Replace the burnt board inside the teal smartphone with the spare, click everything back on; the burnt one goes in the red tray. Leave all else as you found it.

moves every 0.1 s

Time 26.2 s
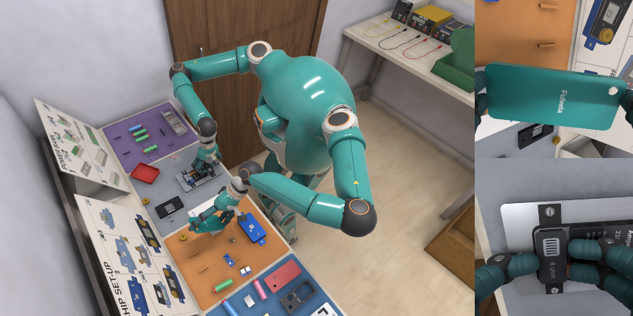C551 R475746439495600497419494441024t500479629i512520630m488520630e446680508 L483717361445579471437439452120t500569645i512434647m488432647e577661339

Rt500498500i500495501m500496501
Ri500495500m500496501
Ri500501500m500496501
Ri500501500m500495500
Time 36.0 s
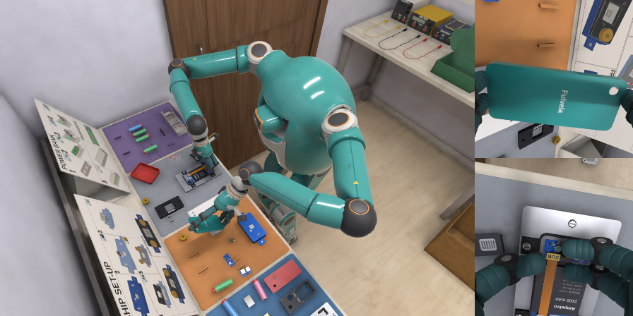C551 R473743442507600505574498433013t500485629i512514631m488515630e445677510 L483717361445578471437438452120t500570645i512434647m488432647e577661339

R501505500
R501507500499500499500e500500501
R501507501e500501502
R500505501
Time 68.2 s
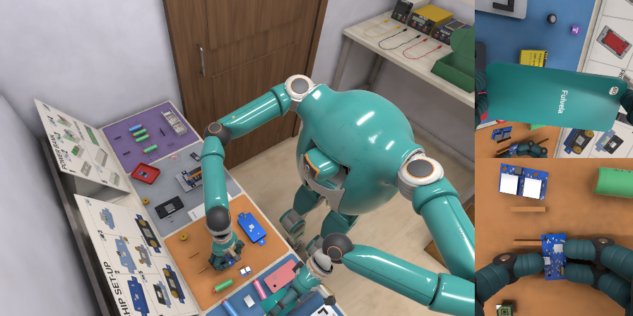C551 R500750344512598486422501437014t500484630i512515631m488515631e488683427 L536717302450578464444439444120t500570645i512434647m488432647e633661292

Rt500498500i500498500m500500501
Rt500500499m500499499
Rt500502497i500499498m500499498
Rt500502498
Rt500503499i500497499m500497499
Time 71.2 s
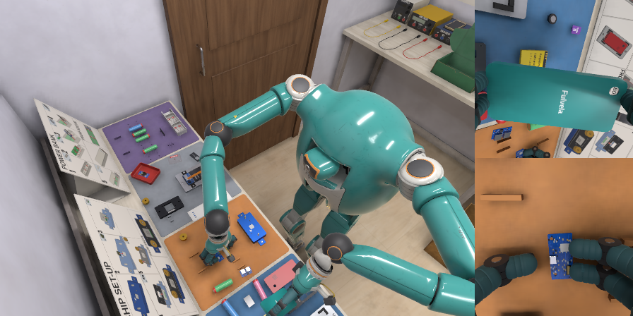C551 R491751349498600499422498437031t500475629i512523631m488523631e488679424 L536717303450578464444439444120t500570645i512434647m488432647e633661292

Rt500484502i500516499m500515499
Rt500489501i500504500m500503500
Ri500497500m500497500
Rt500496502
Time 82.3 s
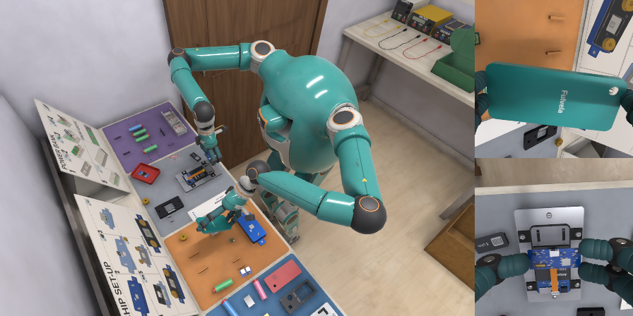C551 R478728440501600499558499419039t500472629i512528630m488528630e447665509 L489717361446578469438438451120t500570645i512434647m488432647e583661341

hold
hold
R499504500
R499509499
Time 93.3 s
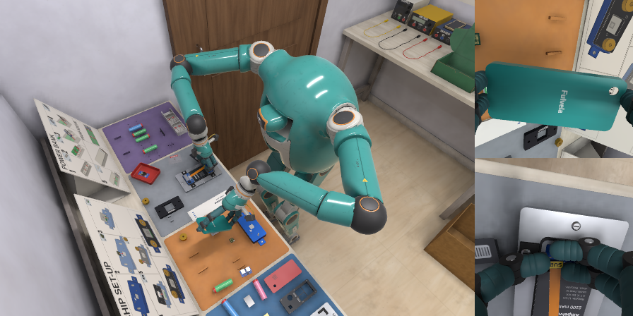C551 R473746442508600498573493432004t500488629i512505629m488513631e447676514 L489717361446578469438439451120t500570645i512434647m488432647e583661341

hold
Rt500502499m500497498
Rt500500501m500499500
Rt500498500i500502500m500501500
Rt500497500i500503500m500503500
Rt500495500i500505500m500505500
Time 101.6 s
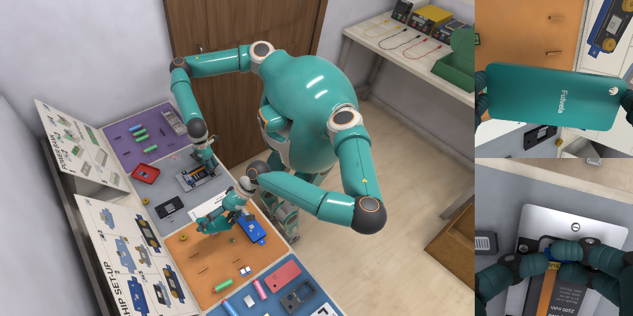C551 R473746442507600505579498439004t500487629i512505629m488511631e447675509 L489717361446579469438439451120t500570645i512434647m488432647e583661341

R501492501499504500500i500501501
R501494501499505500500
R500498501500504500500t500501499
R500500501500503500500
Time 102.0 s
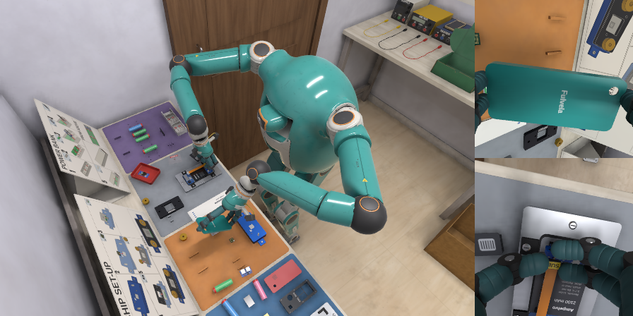C551 R474743442507600504576497435004t500487629i512506630m488511632e447673511 L489717361446578469439438451120t500570645i512434647m488432647e583661341

R500501500500502500500
R500501500
hold
hold
hold
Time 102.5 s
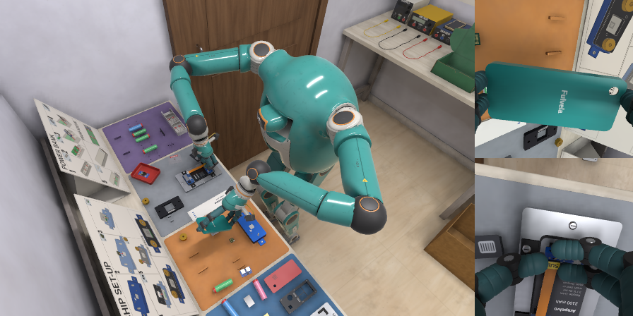C551 R474744442507600504574497433005t500487629i512506630m488510631e447674511 L489717361446578469439438451120t500570645i512434647m488432647e583661341

R500501500499499500500
R500503499
R500505499498498499500
R500506499496498499500
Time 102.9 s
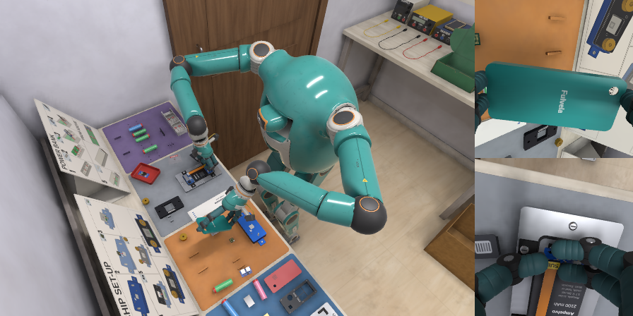C551 R474745442508600501576495435005t500487629i512506630m488510631e447675512 L489717361446578469438439451120t500570645i512434647m488432647e583661341

R500505500496498499500
R500504500
R499503499
hold
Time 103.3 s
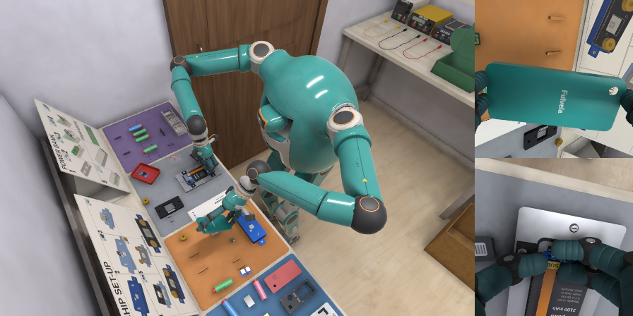C551 R474747442509600499576493436005t500486629i512506630m488510631e447676513 L489717361446578469439438451120t500570645i512434647m488432647e583661341

R500502500
hold
Ri500499499m500496497
Rt500503499
Rt500502499m500497498
Rt500501500i500500501m500499500
Rt500499500i500501500m500501500
Rt500497500i500503500m500502500
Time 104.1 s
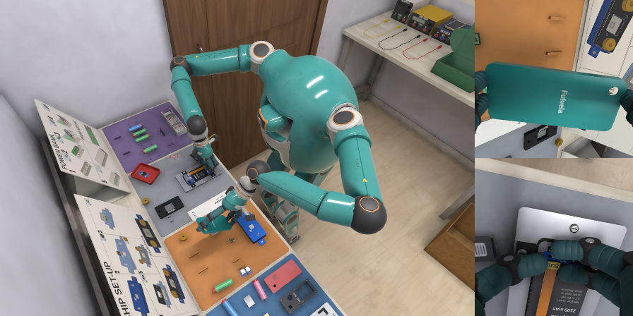C551 R474747442509600499576493436005t500486629i512506630m488511630e447676513 L489717361446578469438439451120t500570645i512434647m488432647e583661341

Rt500496500i500505500m500504500
Rt500494501i500506501m500505501
Rt500494502i500508501m500506501
Rt500494502m500505501
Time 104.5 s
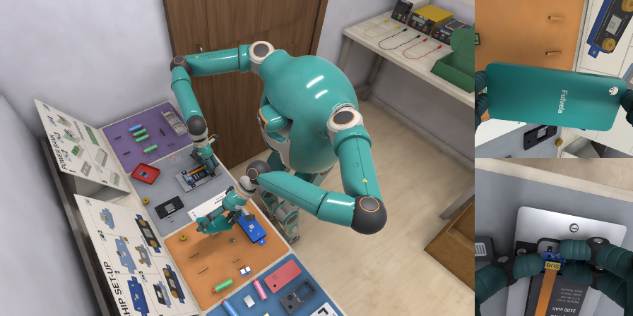C551 R474747442509600499576493436016t500481629i512513630m488515630e447676513 L489717361446578469439438451120t500570645i512434647m488432647e583661341

Ri500505500m500505500
Rt500500501
hold
Rt500502501
R500500500m500499500
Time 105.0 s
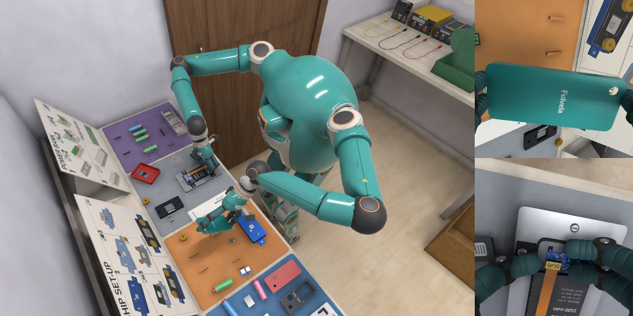C551 R474747442508600499576493436020t500481629i512516630m488519630e447676513 L489717361446578469439438451120t500570645i512434647m488432647e583661341

R500499500m500498500
R499497500
R495494499500503501500m500498500
R489492497500507502500t500501499
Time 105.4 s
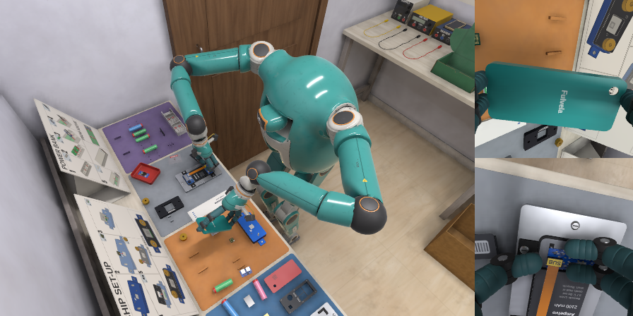C551 R473746442508600499575493435018t500482630i512517630m488517630e447675513 L489717361446578469438439451120t500570645i512434647m488432647e583661341

R483494495501511503500
R479496495502513504500
R480499495502512504500
R485500496501509503500
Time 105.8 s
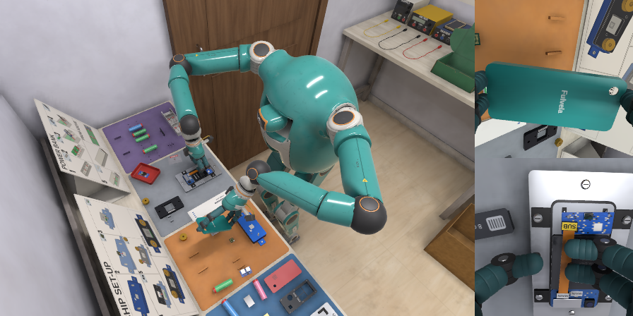C551 R464744439503600500563499422017t500482629i512517630m488517630e447674512 L489717361446578469439438451120t500570645i512434647m488432647e583661341

R491501498500505502500
R496501499500502501500
R499502500
R500501500
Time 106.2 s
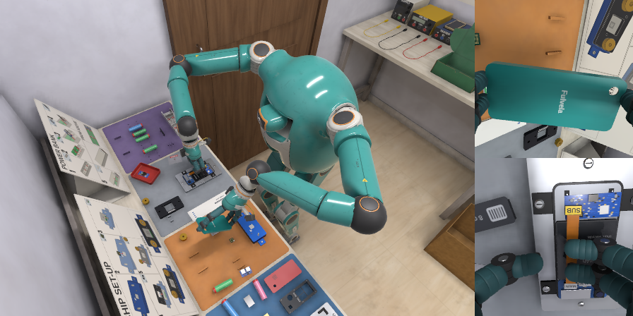C551 R462744439501600500559500419017t500482629i512517630m488517630e447674511 L489717361446578469439438451120t500570645i512434647m488432647e583661341

hold
hold
R500501500501501500500
R500503500501502501500
R500505500501502501500
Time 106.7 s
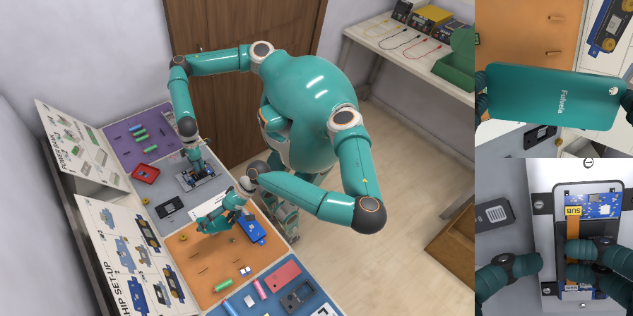C551 R462745439500600501558501418017t500482629i512517630m488517630e447674511 L489717361446578469438438451120t500570645i512434647m488432647e583661341

R500506501
R500507501
R500507501
R500508501
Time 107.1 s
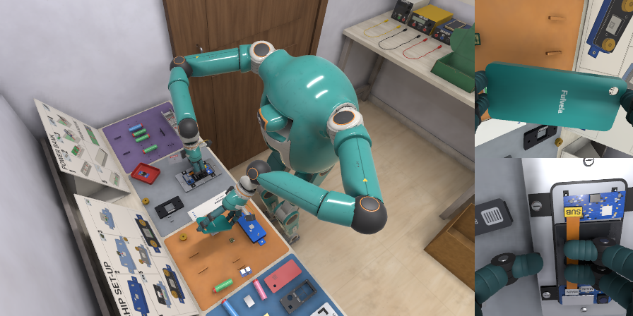C551 R462746439500600501557501418016t500482629i512516629m488516629e447675511 L489717361446578469439438451120t500570645i512434647m488432647e583661341

R500509501i500501502m500501502
R500507502i500502503m500502503
R499503502m500503504
R499498502i500503504m500503504e499495500
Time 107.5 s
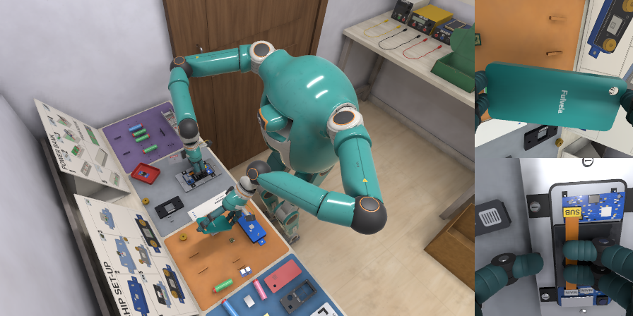C551 R462747439500600501557501418016t500483629i512515629m488515629e447675511 L489717361446579470438439451120t500570645i512434647m488432647e583661341

R499494502i500503504m500503504e499492500
R500492500
R500491499i500499500m500501500
Ri500499498m500499498
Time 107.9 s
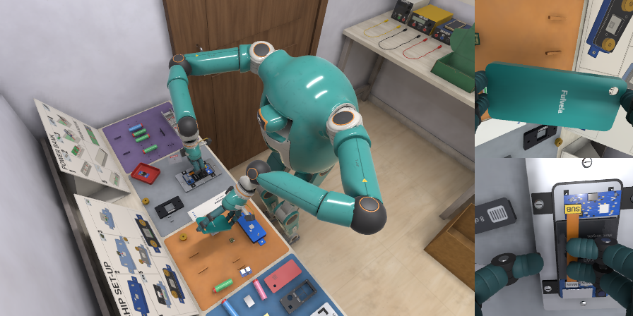C551 R462744439500600502557501418018t500483629i512518633m488518633e447672510 L489717361446578469439438451120t500570645i512434647m488432647e583661341

hold
Ri500499499
hold
hold
R504498501500499499500t500501500i500499500m500499500
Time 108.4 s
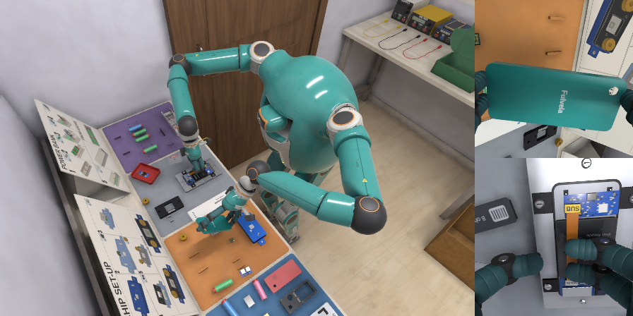C551 R462743439500600502557501418017t500483629i512516631m488517631e447672510 L489717361446578469439438451120t500570645i512434647m488432647e583661341

R508497502500496498500t500505498i500496498m500496498
R514496504501493497500t500502499i500498499m500498499
R519496505502491497500t500505498i500495498m500495498
R520498505501490497500t500500501i500499500m500499500
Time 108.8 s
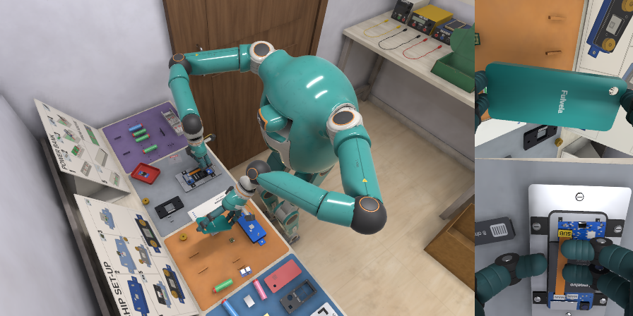C551 R469741441504600504566500425010t500486628i512513629m488513629e447672511 L489717361446578469439438451120t500570645i512434647m488432647e583661341

R519500504501491496500t500503499i500496499m500497499
R513503503501494497500t500498502i500502501m500502501
R507504502501497499500
R503504501
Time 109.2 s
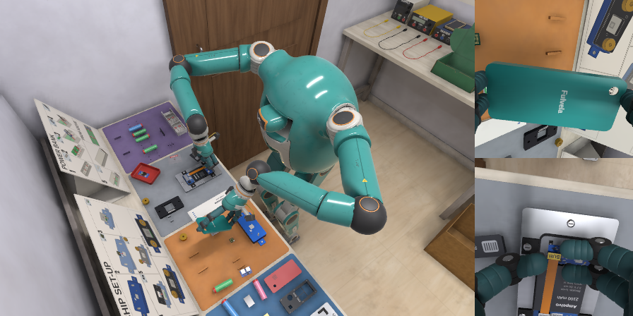C551 R474742442507600505572499431011t500486629i512513630m488514630e447673510 L489717361446578469438439451120t500570645i512434647m488432647e583661341

R501502500500499500500m500501501
R500501500t500499500
hold
hold
R500502500
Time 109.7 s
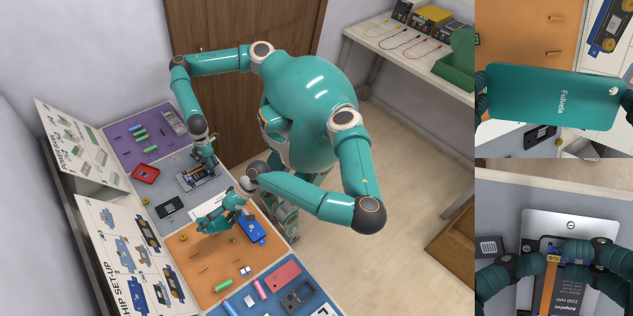C551 R474743442507600505573499431013t500485629i512514630m488515631e447673510 L489717361446578469438438451120t500570645i512434647m488432647e583661341

R500503500
R500505500
R500507499
R500507499
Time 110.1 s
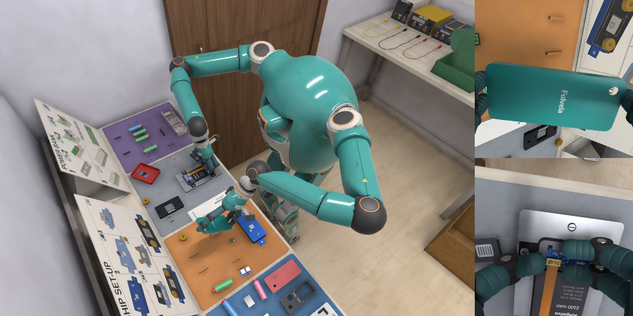C551 R474745442507600505572499431013t500484629i512514630m488515631e447675510 L489717361446578469438438451120t500570645i512434647m488432647e583661341

R500505500
R500503500
R500502500
hold
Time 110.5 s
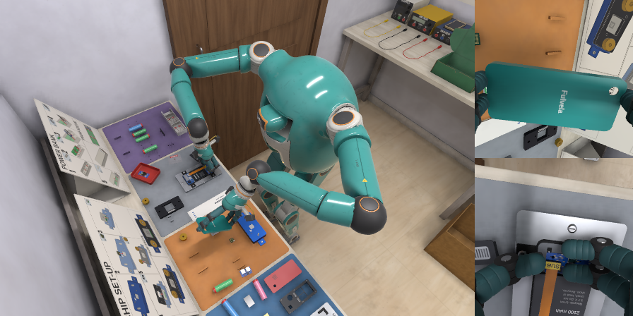C551 R474747442507600505573499431013t500484629i512514630m488515630e447676510 L489717361446578469439438451120t500570645i512434647m488432647e583661341

hold
Rt500504500i500496500m500496500
Rt500505500m500495500
Ri500495500
Rt500499500i500495500m500498500
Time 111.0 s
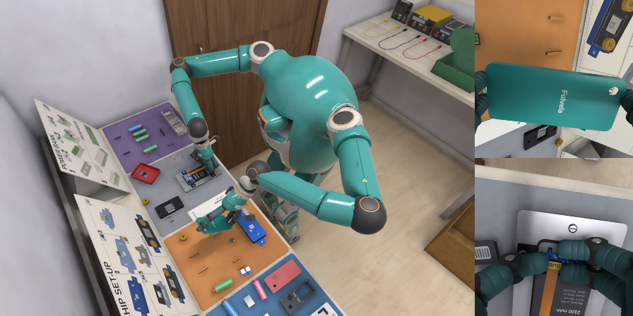C551 R474746442507600505572499431007t500487630i512510630m488512631e447675510 L489717361446578469439438451120t500570645i512434647m488432647e583661341

R500501500m500500499
Ri500495500
Rt500501499i500501500m500499500
Rt500503498i500499499m500497499
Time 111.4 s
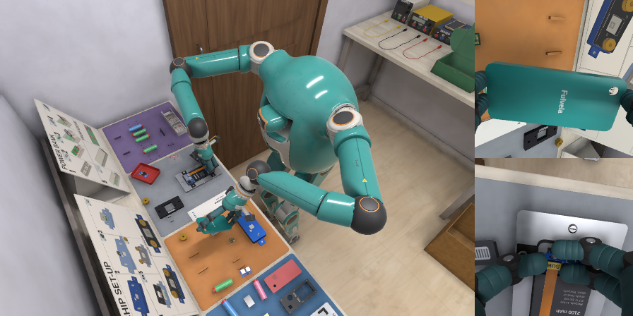C551 R474747442507600505572499431006t500486629i512506630m488512630e447676510 L489717361446578469438439451120t500570645i512434647m488432647e583661341

Rt500506497i500498498m500495498
hold
Rt500506497
Ri500498499m500494498
Rt500506497
hold
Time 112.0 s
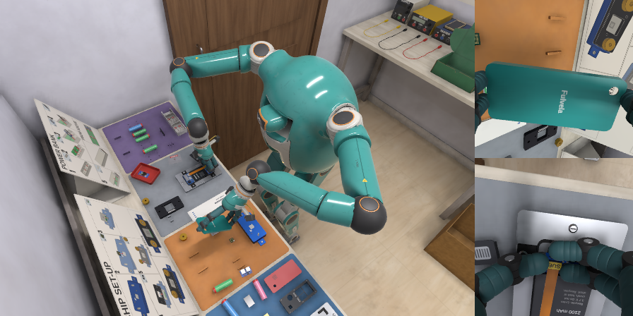C551 R474747442507600505572499431004t500487630i512504628m488512631e447676510 L489717361446578469438438451120t500570645i512434647m488432647e583661341

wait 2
R500500500
R500499500
R500497500
R500495500t500506496i500499500m500492497
